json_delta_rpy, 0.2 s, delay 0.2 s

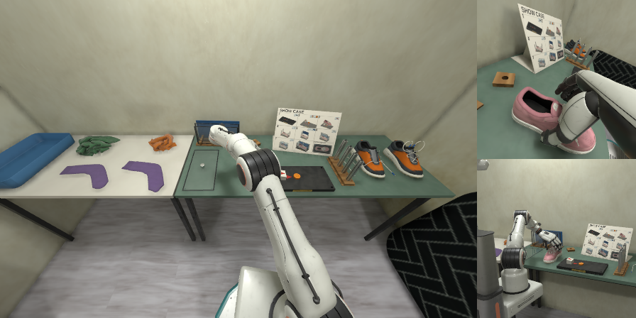R 778 237 91, 28 -5 -96, 22 -97 12, 108, tips 21 2 177, 30 131 178, 6 131 178, -18 132 173, -40 134 152. Base. Camera 24 171 763, 72 12 -68, 16 -99 0

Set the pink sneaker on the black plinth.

{"arm": {"position": {"x": -0.7, "y": -0.3, "z": -9.9}}}
